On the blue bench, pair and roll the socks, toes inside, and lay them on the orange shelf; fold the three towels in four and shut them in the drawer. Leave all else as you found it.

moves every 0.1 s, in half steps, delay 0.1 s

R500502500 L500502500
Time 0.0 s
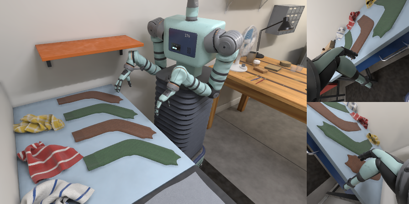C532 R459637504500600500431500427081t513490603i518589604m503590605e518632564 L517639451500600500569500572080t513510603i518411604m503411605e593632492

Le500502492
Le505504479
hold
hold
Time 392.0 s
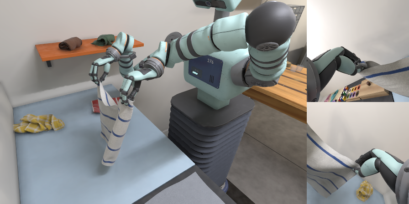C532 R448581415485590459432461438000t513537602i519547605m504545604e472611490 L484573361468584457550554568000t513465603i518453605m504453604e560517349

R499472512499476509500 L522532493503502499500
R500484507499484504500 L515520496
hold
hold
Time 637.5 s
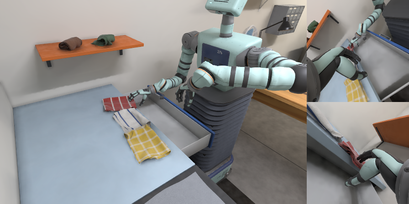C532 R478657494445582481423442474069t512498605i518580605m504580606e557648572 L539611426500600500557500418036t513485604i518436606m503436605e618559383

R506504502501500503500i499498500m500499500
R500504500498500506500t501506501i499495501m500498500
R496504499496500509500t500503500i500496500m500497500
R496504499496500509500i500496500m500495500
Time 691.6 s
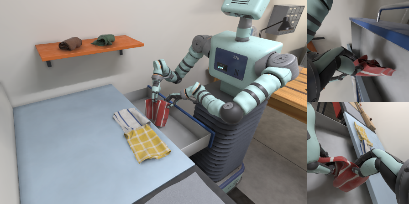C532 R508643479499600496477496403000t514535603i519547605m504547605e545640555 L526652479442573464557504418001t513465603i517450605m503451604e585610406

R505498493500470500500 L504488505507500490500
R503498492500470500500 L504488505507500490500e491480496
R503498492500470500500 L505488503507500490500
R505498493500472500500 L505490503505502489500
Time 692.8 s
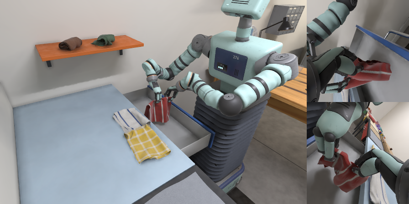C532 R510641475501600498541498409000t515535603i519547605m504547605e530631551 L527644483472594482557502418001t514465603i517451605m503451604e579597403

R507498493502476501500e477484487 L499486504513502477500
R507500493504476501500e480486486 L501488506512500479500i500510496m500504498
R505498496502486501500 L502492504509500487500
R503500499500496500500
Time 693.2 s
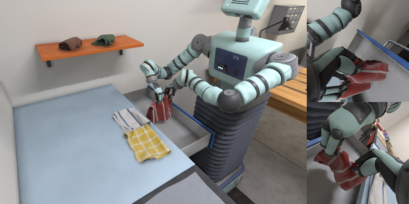C532 R511641473500600500556500417000t515535603i519547605m504547605e527629548 L528641485488599492557500418001t514465603i517451605m504452604e578594403

L502500501500500500500t500488495
hold
L503502499
hold
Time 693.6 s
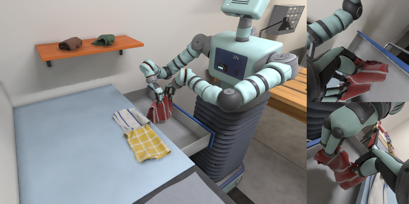C532 R511641474500600500557500418000t515535603i519547605m504547605e527629548 L528641485489599492557500418001t514465603i518451605m504452604e578594403

R503500499
R504500498
hold
hold
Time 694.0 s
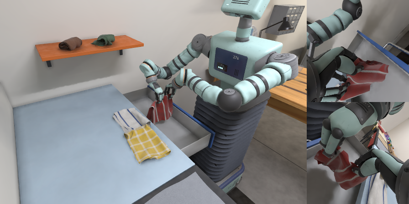C532 R511641473500600500557500418000t515535603i519547605m504547605e527629548 L528641485488599492557500418001t514465603i518451605m504452604e578594403

hold
hold
hold
hold
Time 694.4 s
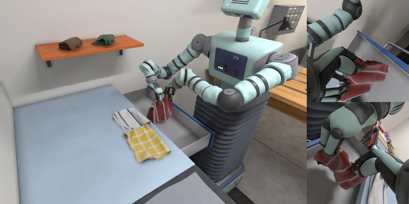C532 R511641473500600500557500418000t515535603i519547605m504547605e527629548 L528641485488599492557500418001t514465603i518451605m504452604e578594403

hold
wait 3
B500495500
B499482500
B498466499
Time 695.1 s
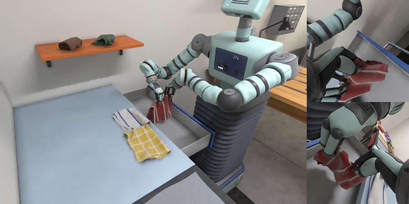C532 R511641474500600500557500418000t515535603i519547605m504547605e525629551 L527641486488599493557501418001t514465603i518451605m504452604e576594406

B498457499
B498457499
B499465499
B499481499
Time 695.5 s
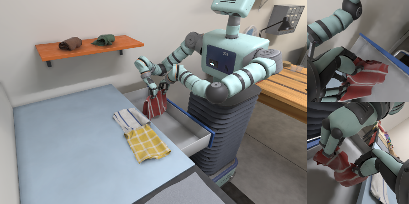C532 R499641493501600499556499417000t515535603i519547605m504547605e515629566 L516641505489599492556500417001t514465603i518451605m503452604e567594421

hold
L508498491
hold
hold
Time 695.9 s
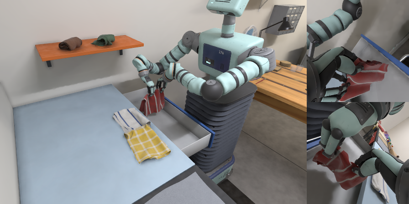C532 R500640492500600500556500417000t515535603i519547605m504547605e515629567 L516641504488599493556501417001t514465603i518451605m504452604e566594422

hold
hold
hold
hold
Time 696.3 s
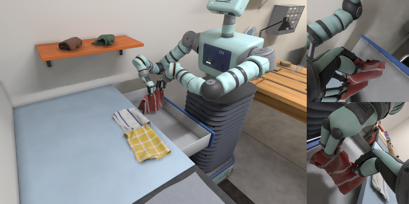C532 R499641493501600500556500417000t515535603i519547605m504547605e515629568 L516641505489599492556500417001t514465603i518451605m504452604e566594423

hold
hold
hold
hold
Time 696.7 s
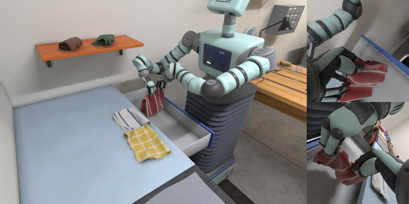C532 R500641493500600500556500417000t515535603i519547605m504547605e515629568 L516641504488599492556500417001t514465603i518451605m504452604e566594423

hold
hold
hold
hold
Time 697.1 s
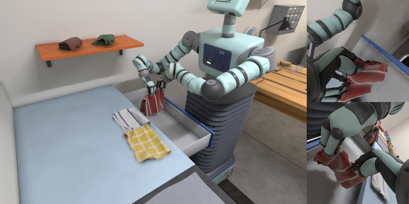C532 R500641493500600500556500417000t515535603i519547605m504547605e515629567 L516641504488599492556500417001t514465603i518451605m504452604e566594423

hold
hold
hold
hold
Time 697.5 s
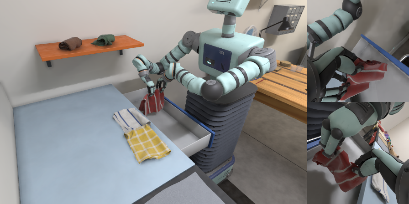C532 R500641493500600500556500417000t515535603i519547605m504547605e515629567 L516641504488599492556500417001t514465603i518451605m503452604e566594423

hold
hold
hold
hold
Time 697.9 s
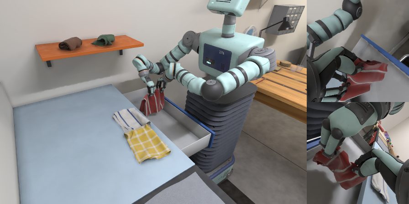C532 R500641493500600500556500417000t515535603i519547605m504547605e515629567 L516641504488599492556500417001t514465603i518451605m504452604e566594423

hold
hold
hold
hold
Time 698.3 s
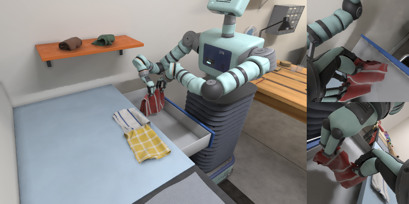C532 R500641493500600500556500417000t515535603i519547605m504547605e515629567 L516641504488599492556500417001t514465603i518451605m504452604e566594423

hold
hold
hold
hold
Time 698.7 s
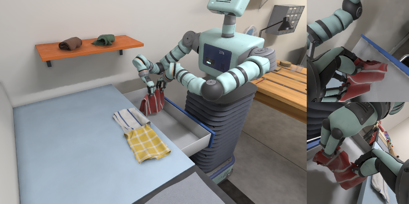C532 R500641493500600500556500417000t515535603i519547605m504547605e515629567 L516641504488599492556500417001t514465603i518451605m504452604e566594423

R498502503502500501500 L499502504502500501500
R481506524507500505500 L484506523511500505500
R463512543512500508500 L466512542522500507500
R455516552515500510500 L458514554525502510500
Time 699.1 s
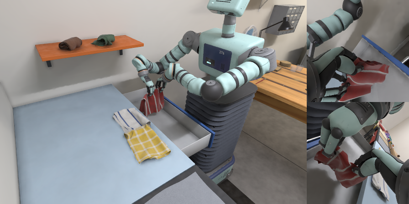C532 R496642496498600503556504417000t515535603i519547605m504547605e513627571 L513642508486599498556506418001t514465603i518451605m503452604e566598426

R454516553515498513500e490482522 L457514556527502511500
R454514553515498513500e492486519 L458514554526500511500
R455514552515500510500 L459514552526500511500
R461514551513500509500 L462516552524500511500
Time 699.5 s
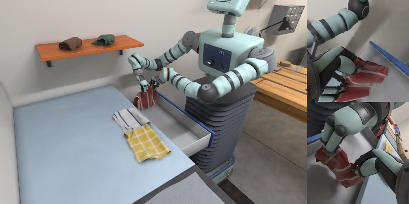C532 R485645509490598515556518419000t515535603i519547605m504547605e512623576 L503645521480596518555526420001t514465603i518451605m503452604e566606436

R466514550513500509500 L465516551518500512500e493508549
R466516550513500509500 L468516551515500513500e483486549
R469516549512500508500 L469516549515500513500e479476551
R469516549512500508500 L469516549515500510500e483480561
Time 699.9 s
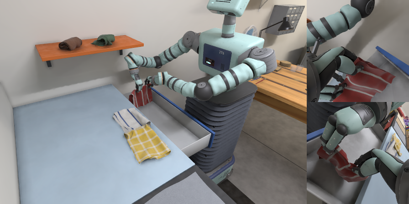C532 R476648521484596524554529421000t515535603i519547605m504547605e512621581 L494648533473591531552541425001t514465603i518451605m503452604e563604447

R471514543510500510500 L471516546515500510500e489486565
R487514523507500507500 L484514523e493490539
R504516498 L501514498501498503500e497492505
R513516485503500502500 L510516485497500498500e498498489
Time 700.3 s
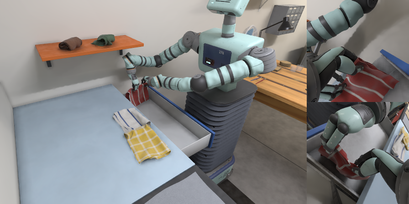C532 R471651528479593530553536423000t515535603i519547605m504547605e513622582 L489651540468587537549549428001t514464603i518450605m503452604e561602455

R515514481 L512514482497500498500e502502487
R514514483502500501500 L513514485496500499500e506508485
R513516485502500501500 L515516486497500498500
R513518485502500501500 L515516486497500498500
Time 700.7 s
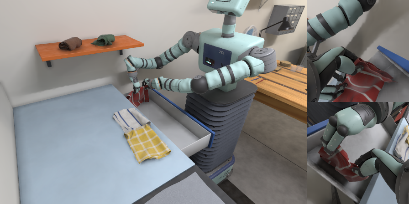C532 R474655524478593531552538424000t515535603i519547605m504547605e514624579 L492655536469588535550546427001t514465603i518450605m503452604e562603452

R511514483 L513514485495500497500
R514514480 L514514483495500497500
R516514480 L516514480495500497500
R516512480498500499500e509516484 L517512478495500497500
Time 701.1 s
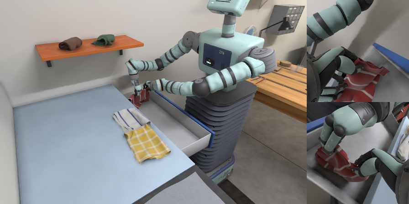C532 R476658520478592532552539424000t515535603i519547605m504547605e515626577 L494658533471590532551543426001t514465603i518450605m503452604e564607448

R517512478497500498500 L516512480495500497500
R517514478497500498500 L516512480493500495500
R517514478497500498500 L518512481493500495500
R516512480497500498500 L517514478495500497500
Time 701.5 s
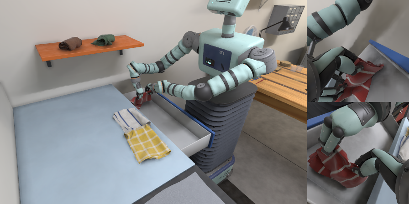C532 R480661516480593530553536423000t515535603i519547605m504547605e517629573 L497661528474593528553538424001t514465603i518451605m503452604e566609444

R516510480 L516512480495500497500
R511508488 L512508486
R505504496
hold
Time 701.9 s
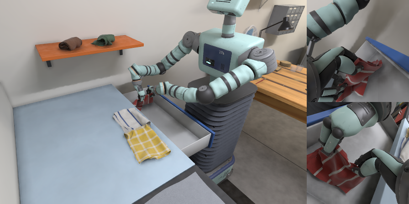C532 R482663512480594529553535423000t515535603i519547605m504547605e518631572 L500663524476594525554534423001t514465603i518451605m503452604e567610441

hold
hold
R508494491498500499500 L507494493498500499500
R513488485 L513488485
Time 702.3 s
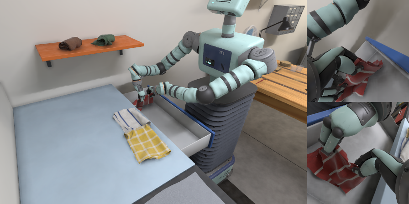C532 R483662511481594528553534423000t515535603i519547605m504547605e518630572 L500662524476594525554534423001t514465603i518451605m503452604e567610440

R515486481498500499500 L515486479
R515486481 L515486481498500499500
R515486481498500499500 L515486481
R514486483497500498500e496500488 L515486481498502499500
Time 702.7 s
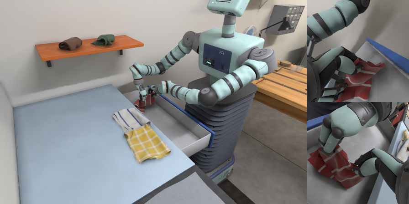C532 R486659507482594527553533422000t515535603i519547605m504547605e516629570 L503659519477594524554533422001t514465603i518451605m503452604e569610434

R512486482 L514486483498502499500
R514488480498500499500 L514488483498500499500
R515498481498500499500 L515498481498500499500
R515508481 L515508481498500499500
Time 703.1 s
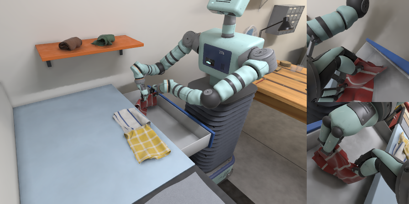C532 R488657503483595526554531422000t515535603i519547605m504547605e516630568 L506657515478595522554531422001t514465603i518451605m503452604e570609429

R515512481497500498500 L514512483498500499500
R514512483 L514514480497500498500
R514512483497500501500 L515512481
R515512481497500501500 L514512483498500499500
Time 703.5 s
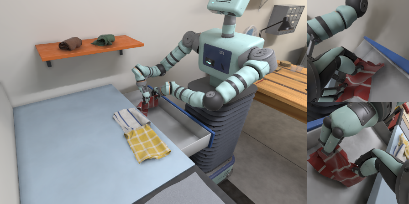C532 R491659499484596524554529421000t515535603i519547605m504547605e518632565 L509659511479596521554529421001t514465603i518451605m503452604e572609426

R515512481 L514514483498500499500
R514512483498500499500e512512482 L515514481498500499500
R513514485497500498500 L514516483497500498500
R513518485495500497500 L513516485495500497500
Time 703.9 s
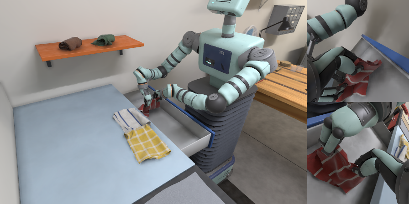C532 R494662495485596522554527420000t515535603i519547605m504547605e520634562 L512662507480596519555527421001t514465603i518451605m503452604e574610423

R510518485495500497500 L512516486495500497500
R510518485495500497500 L512518486495500497500
R512518486494498498500 L512518486495500497500
R512516486494500498500 L512516486495500497500
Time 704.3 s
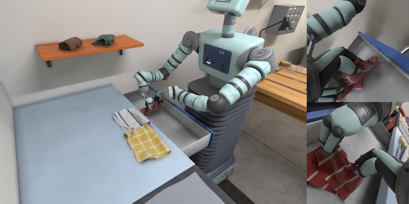C532 R497666491487598518555522420000t515535603i519547605m504547605e524637560 L514666503483597515555522420001t514465603i518451605m503452604e576611421

R508510491 L507510493
hold
hold
hold
hold
